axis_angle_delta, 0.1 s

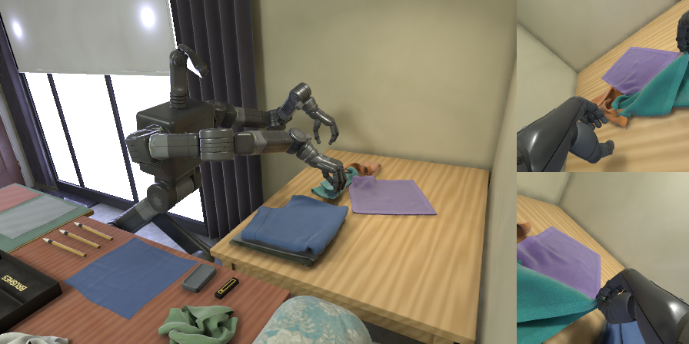R 662 33 858, 23 2 -97, 97 7 23, 0, tips 16 48 121, 21 58 127, 3 54 125, -13 49 122, -28 50 109. L 540 312 924, 0 0 -100, -99 -11 0, 32, tips 15 -23 125, 21 -70 125, 4 -70 125, -12 -71 121, -28 -73 109. Base. Camera 930 -1066 1413, -42 82 -40, 90 43 -7

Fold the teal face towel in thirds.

right position: 2.5 -0.1 1.2; rotation: 0.04 -0.97 -0.23 3.5; thumb: 0.5 3.2 -2.0; index: -0.2 -2.8 -1.3; middle: 0.2 -1.1 -0.6; ring: 0.0 0.0 0.0; little: 0.0 0.0 0.0
left position: 0.0 0.0 0.0; gripper: 3.2; thumb: 0.0 0.0 0.0; index: 0.0 0.0 0.0; middle: 0.0 0.0 0.0; little: 0.0 0.0 0.0
base: 0.0 0.0 0.0
